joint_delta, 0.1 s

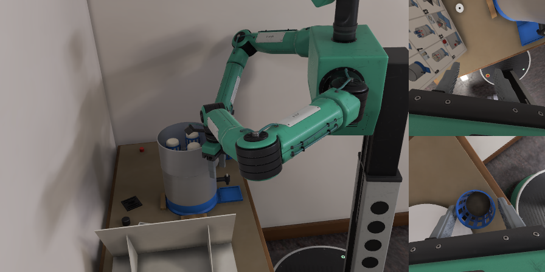R joints 80 37 -124 101 -111 75 -3, 483 -280 80, -9 -36 -93, -97 23 0, 71. L joints 94 55 -105 125 -94 79 -132, 465 230 308, 0 -1 -100, -38 -93 0, 58. Torso joints 813. Base. Camera 307 1423 1150, 14 -85 -51, -99 -12 -6

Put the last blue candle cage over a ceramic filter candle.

R500500500501501501500456 B500500500
